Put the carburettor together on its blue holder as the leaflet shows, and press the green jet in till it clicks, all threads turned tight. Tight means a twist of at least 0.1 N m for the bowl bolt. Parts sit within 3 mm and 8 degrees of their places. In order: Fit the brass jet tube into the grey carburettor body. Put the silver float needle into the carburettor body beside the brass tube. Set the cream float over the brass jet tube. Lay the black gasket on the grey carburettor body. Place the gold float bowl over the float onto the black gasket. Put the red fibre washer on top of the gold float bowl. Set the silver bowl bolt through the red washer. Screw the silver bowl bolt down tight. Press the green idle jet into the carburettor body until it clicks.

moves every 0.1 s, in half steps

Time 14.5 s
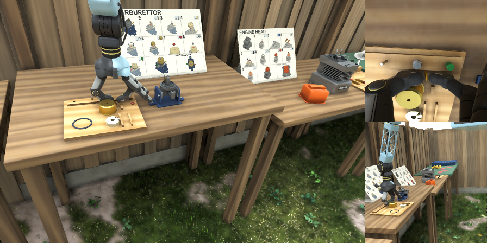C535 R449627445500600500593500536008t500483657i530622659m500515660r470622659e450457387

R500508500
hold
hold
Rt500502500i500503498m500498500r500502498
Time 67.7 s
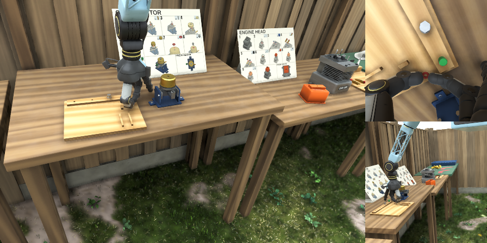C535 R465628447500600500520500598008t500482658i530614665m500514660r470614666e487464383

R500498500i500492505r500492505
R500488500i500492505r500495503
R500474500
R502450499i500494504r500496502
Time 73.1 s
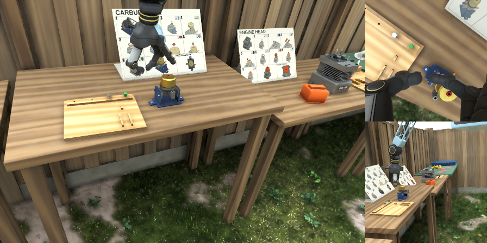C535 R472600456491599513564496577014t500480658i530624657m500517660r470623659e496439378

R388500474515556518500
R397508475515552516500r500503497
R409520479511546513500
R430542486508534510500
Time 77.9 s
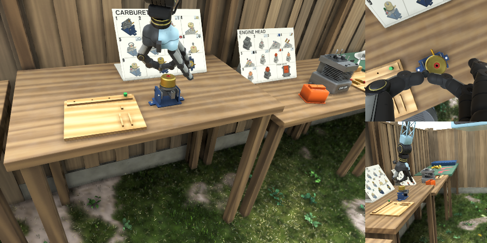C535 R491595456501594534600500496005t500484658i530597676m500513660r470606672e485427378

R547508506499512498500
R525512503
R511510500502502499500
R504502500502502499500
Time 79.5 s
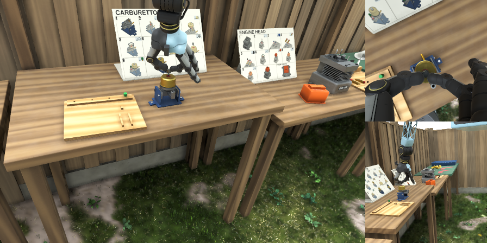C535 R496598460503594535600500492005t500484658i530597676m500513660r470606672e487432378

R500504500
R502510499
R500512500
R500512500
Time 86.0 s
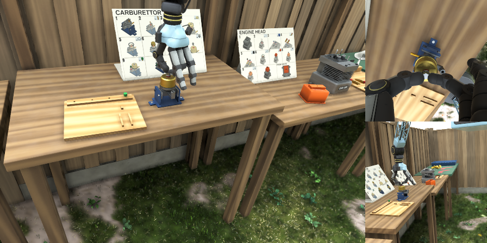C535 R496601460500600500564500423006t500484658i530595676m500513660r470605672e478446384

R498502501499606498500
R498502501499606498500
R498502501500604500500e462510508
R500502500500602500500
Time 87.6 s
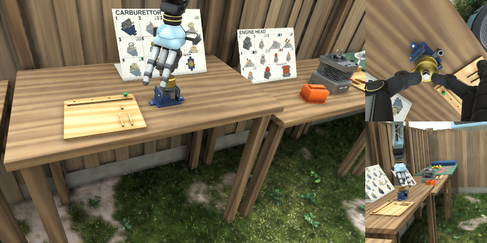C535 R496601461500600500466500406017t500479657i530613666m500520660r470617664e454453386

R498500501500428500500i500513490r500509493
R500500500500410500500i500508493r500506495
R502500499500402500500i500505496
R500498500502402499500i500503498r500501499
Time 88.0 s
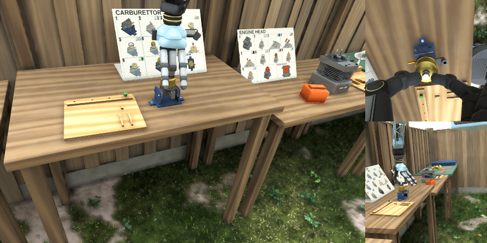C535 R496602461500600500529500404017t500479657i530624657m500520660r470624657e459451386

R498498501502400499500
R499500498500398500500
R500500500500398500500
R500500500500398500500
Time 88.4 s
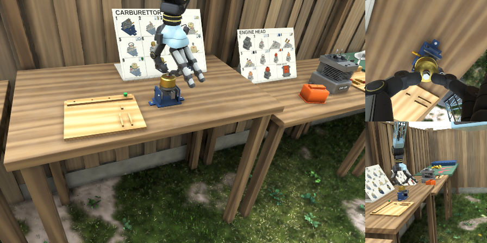C535 R496602461500600500585500448017t500479658i530625657m500520660r470624657e466449385

R500498500500398500500
R499498498500398500500
R500498500500398500500
R499500498500396500500
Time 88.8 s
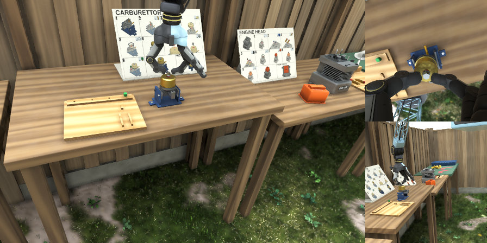C535 R496601461500600500598500519017t500479658i530625657m500520660r470624657e473447384

R500500500500394500500
R500500500500394500500
R500500500500394500500e550500490
R501500497500394500500
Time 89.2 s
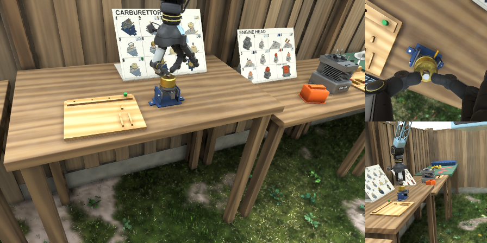C535 R496601461501600500558500581017t500479658i530625657m500520660r470624657e482446383

R501500497500396500500
R499500498500398500500
R498500501500398500500
R500500500500398500500
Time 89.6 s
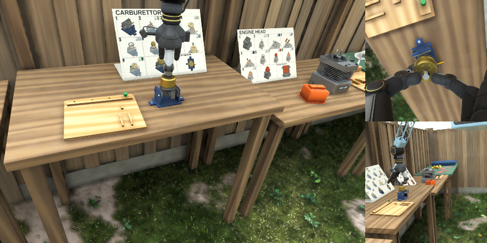C535 R496601461501600500488500599017t500479658i530625657m500520660r470624657e490447381

R502500499498398501500
R502500499498400501500
R498500501500402500500
R498498501500402500500
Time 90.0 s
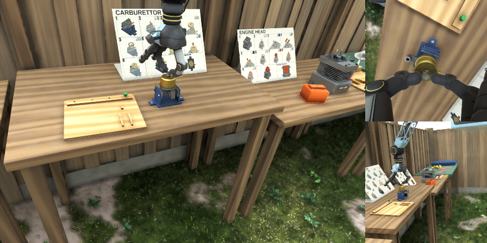C535 R496602461500600500425500567017t500479658i530625657m500520660r470624657e498449379

R500498500500402500500
R500500500501402502500
R502502499500404500500
R500500500500406500500e536518487
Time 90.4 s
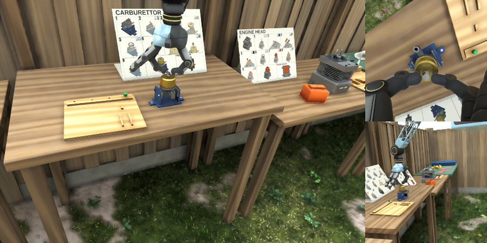C535 R496602461500600500400500503017t500479658i530625657m500520660r470624657e505452377

R500498500500406500500
R500500500500406500500
R500502500500406500500t500501500m500499500
R498500501500406500500e536524482
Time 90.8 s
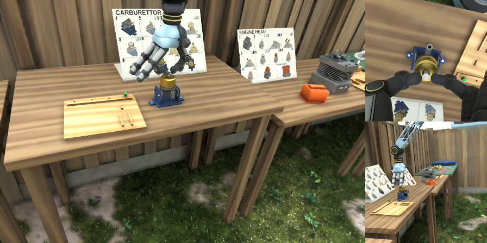C535 R496601461500600499420500440016t500479657i530625657m500519660r470624657e511456374

R500500500500408500500t500503499i500498502m500495498r500496503
R501500497500420500500t500503500i500500499m500497500r500500499e532524484
R500498500500440500500t500504501m500496501r500501499
R497500499501466502500m500497501r500503498
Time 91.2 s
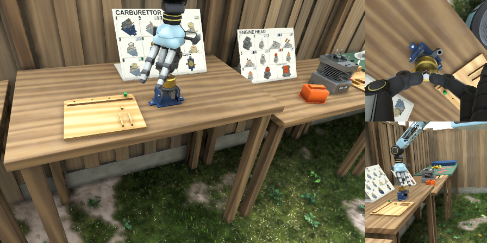C535 R496601460500600499461499408009t500483658i530620661m500515660r470624657e517460371

R498500501501486502500t500504500m500496500
Rt500504500m500495500
R500500500t500501499i500505496m500497499r500499501
Rt500501498i500502498m500495497r500497503
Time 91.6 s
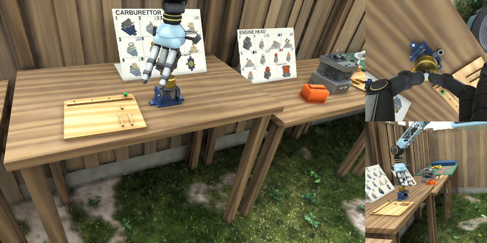C535 R496601460499600500463499407006t500484658i530621661m500514661r470625657e518461371

R500502500500512500500t500503498i500500499m500493497r500495504
R500502500500526500500i500499501m500494497r500495504
R500502500500550500500i500500499r500496503e473480514
R500502500500576500500i500501499r500494505e450464525
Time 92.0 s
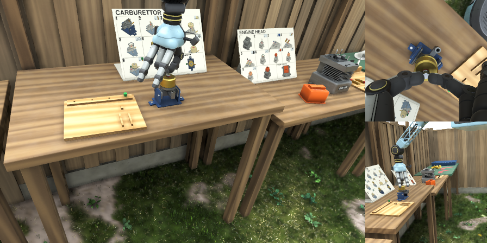C535 R496601460499600500441500419006t500484658i530617663m500513660r470619662e516459372

R500502500499592498500r500494505
R500502500499598498500i500495503
R500502500500596500500r500499501
R500502500500596500500i500494504m500493497
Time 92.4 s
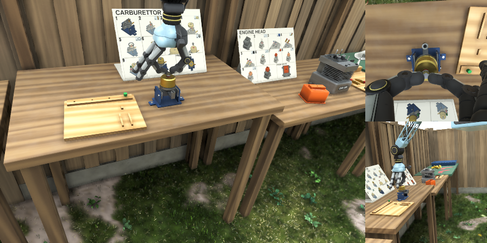C535 R496601461500600500403500475006t500484658i530613666m500513660r470615666e507453376

R500502500500596500500i500496503
R500502500500598500500
R499502498501598502500t500505498i500496503m500492497
R499502498498600501500i500495503m500491496r500499501
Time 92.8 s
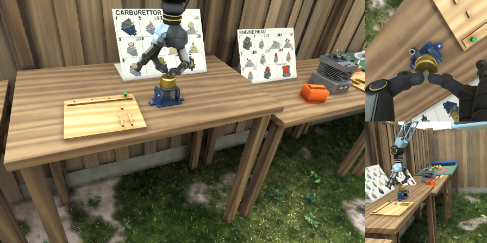C535 R496601461500600500406500535005t500484658i530609669m500513660r470615665e500449378

R499502498498600501500t500506497i500495503m500490495r500498501
R499502498500600500500i500495503r500497502
R499502498500602500500i500495503m500489494r500497502
R499502498500604500500t500507496i500495503m500488494r500494504
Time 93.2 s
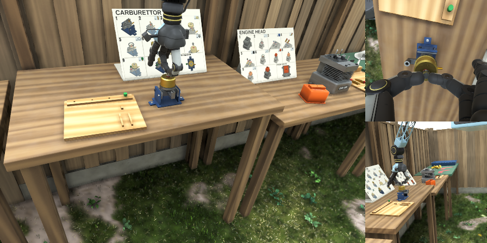C535 R496601461500600500453500588005t500485658i530603672m500513660r470612667e492447380

R499502498500604500500i500495502m500488493r500494504
R499502498500604500500
R499502498500606500500i500496502r500496502
R499502498500606500500
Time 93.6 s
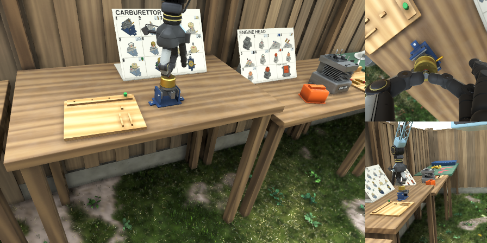C535 R496601461500600500535500594005t500485658i530597675m500513660r470605672e484446382

R499502498500604500500i500497501r500496502
R497502499498604501500r500495502e464504507
R498502501498604501500
R498502501500606500500r500495502
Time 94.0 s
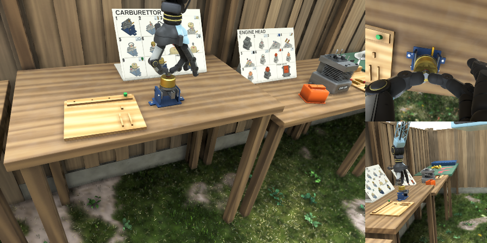C535 R496601460500600500589500545005t500484658i530595676m500513660r470599674e476447384

R498502501500606500500r500495502
R498502501500604500500
R500502500500602500500
R500502500499602498500
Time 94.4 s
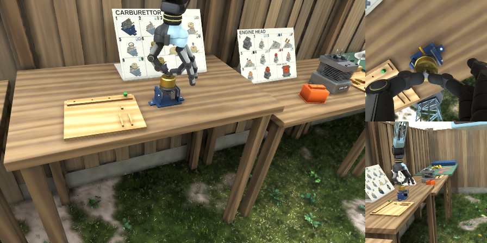C535 R496601460500600500596500472005t500484658i530595676m500513660r470595676e468448385

R500502500499600498500
R500502500500600500500
R500502500500600500500
R500502500498598501500
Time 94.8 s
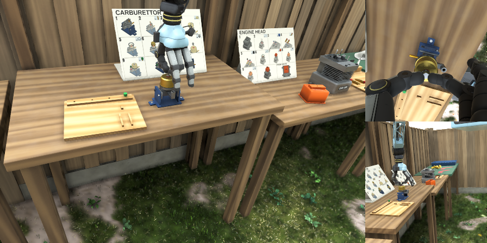C535 R496601460500600500561500421005t500484658i530595676m500513660r470595676e459450386

R501502502498596501500
R501502502500596500500
R500502500500594500500m500489494e458526503
R500502500500580500500t500503499m500495498
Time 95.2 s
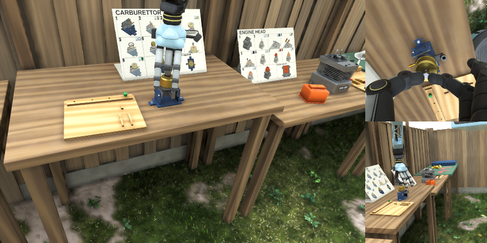C535 R496601460500600500489500401005t500485658i530595676m500513660r470595676e452454386

R501502502500558500500t500499500m500500501
R501502502500532500500m500501500e483514500
Rm500501500
R500502500t500498500m500501500
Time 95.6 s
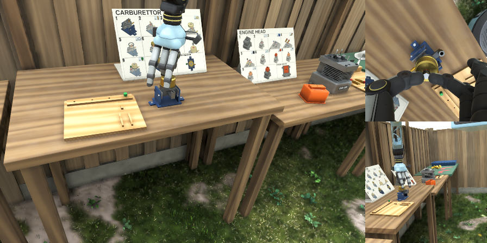C535 R496601461500600500469500405007t500484658i530595676m500515660r470595676e448457386

Rt500497500i500502499m500502500r500502499
R502502499500500500500t500495500m500505500
hold
R499500498i500513494m500503500r500513493
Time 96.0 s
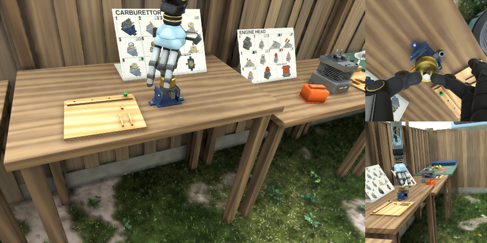C535 R496602461500600500469500405016t500479658i530597675m500519660r470597675e448457386

R499498498500494500500i500520489r500520488
R500500500500480500500r500520488
R500502500499460498500i500514490r500515489e520494503
R500502500499434498500i500510492r500509493e541480502
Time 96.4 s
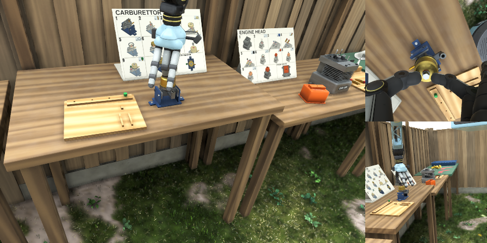C535 R496602460500600500488500401017t500479658i530619662m500519660r470620661e450456386

R500498500500414500500i500507494r500506495
R500496500500404500500i500504496
R499500498500402500500
R498500501500402500500
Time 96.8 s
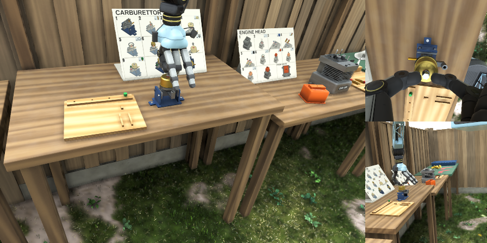C535 R496602460501600500554500416017t500479658i530624658m500519660r470625657e458451386

R500498500500402500500i500501499
R502498499500400500500
R499500498500400500500
R500500500500400500500
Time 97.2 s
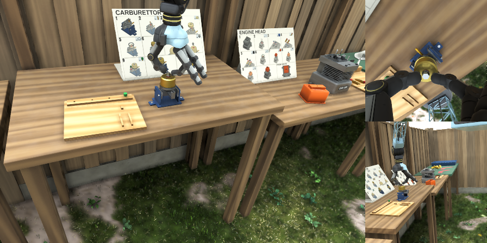C535 R496602460501600500596499471017t500479658i530624657m500519660r470625657e465449386

R498500501500398500500
R500500500500396500500
R500500500500396500500
R502498499500396500500
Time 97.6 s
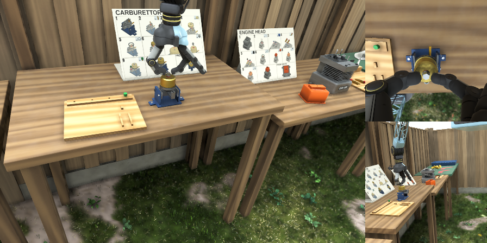C535 R496602461501600500593499536017t500479658i530624657m500519660r470625657e473447385

R499498498500394500500
R499500498500394500500
R499500498500396500500
R500500500498396501500
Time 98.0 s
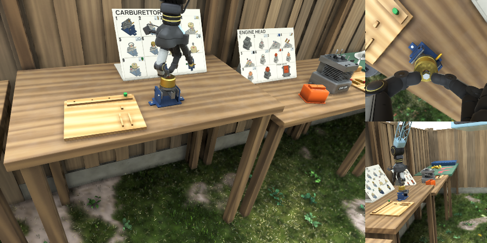C535 R496602460501600500535499594017t500479658i530624657m500519660r470625657e481446383

R500500500498394501500
R502500499500394500500
R500500500501396502500
R500500500500398500500
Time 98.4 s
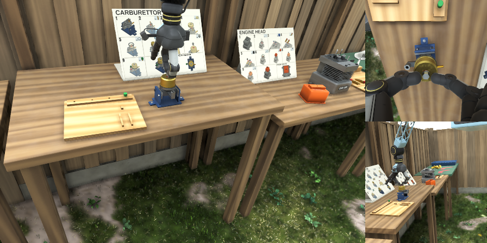C535 R496602460500600500461500592017t500479658i530624657m500519660r470625657e490447381

R502500499500398500500
R500500500500398500500
R500500500500400500500
R500500500500400500500t500502500m500498500
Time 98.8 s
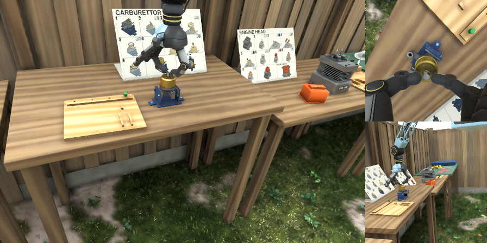C535 R496602461500600500410500543017t500479658i530624657m500519660r470625657e497449379

R498498501500402500500t500502499i500499501m500497499r500499501e541512485
R500500500500404500500t500501500i500501500m500499500r500500499
R499500498500422500500t500503500m500497500r500500499
R500500500500444500500t500504500m500495500r500501499
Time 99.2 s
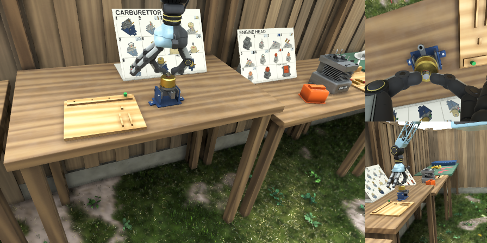C535 R496602460500600500402500482012t500481658i530625656m500517660r470624657e504452377

R500500500500470500500t500504500
R500500500t500504500m500495500
Rt500504500m500501500
Rt500500499i500499501m500498499r500499501
Rt500501498i500496504m500494496r500496504
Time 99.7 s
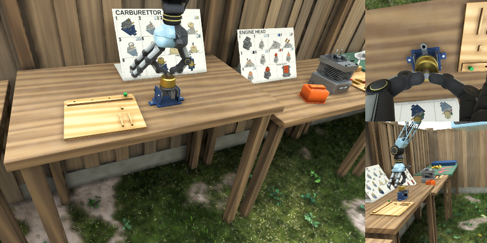C535 R496602461500600500403500474007t500485658i530625656m500515661r470625657e506452376

R499500498500514500500i500494505m500494497r500493506
R500500500500530500500m500494498
R500500500500556500500t500502499i500496503
R500500500500580500500t500503499i500494505m500494498r500495504
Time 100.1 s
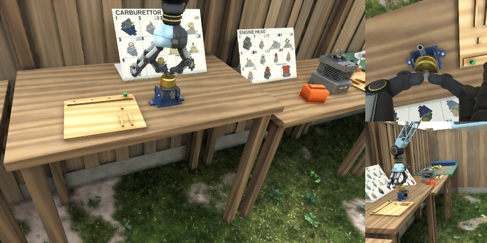C535 R496602460500600500401500488006t500484657i530619662m500513659r470618662e503451377

R500502500500594500500i500492506m500494497r500494505
R500502500500600500500t500504498m500493497r500493505
R502502499500600500500t500505498m500492496r500496502
R502502499500600500500i500495503m500491496r500499501
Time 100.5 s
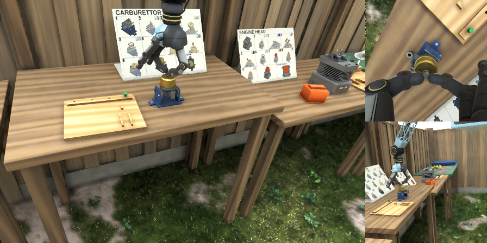C535 R496602461500600500420500560006t500484657i530611668m500513660r470611668e496449379

R502502499500600500500t500505497i500494503m500490495r500495503
R501502497500602500500t500506497i500493504r500493504
R499502498500604500500i500493504m500489494r500498501
R499502498500606500500i500492504m500488494r500504497
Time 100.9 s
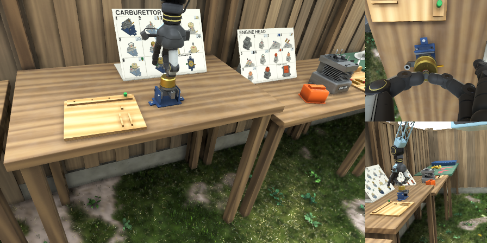C535 R496602461500600500480500598006t500484657i530604672m500513660r470602674e488447381

R499502498500606500500e465498509
R499502498500606500500i500494503r500505497
R499502498500606500500
R499502498500604500500
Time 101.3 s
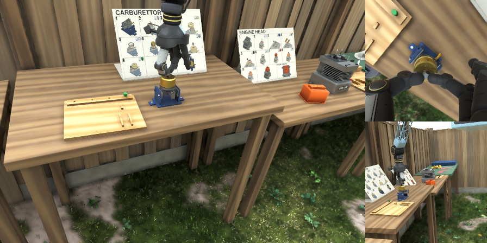C535 R496602461500600500553500585006t500484658i530596676m500513660r470606672e481446383

R499502498500604500500
R499502498500606500500
R499502498498606501500
R499502498498604501500
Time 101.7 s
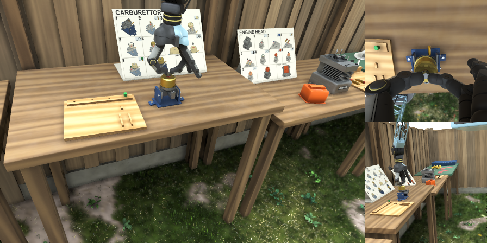C535 R496602461500600500597500525005t500484658i530595676m500513660r470608670e472447385

R497502499500602500500
R497502499499600498500
R498502501499600498500
R498502501500600500500
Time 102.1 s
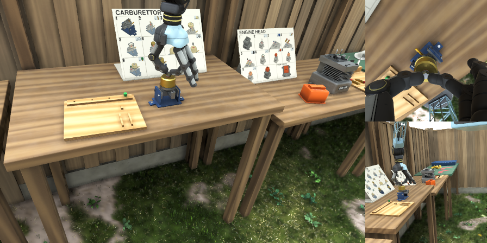C535 R496602460500600500589500454005t500484658i530595676m500513660r470608670e464449386

R498502501500600500500
R498502501500600500500
R498502501500598500500
R498502501500596500500
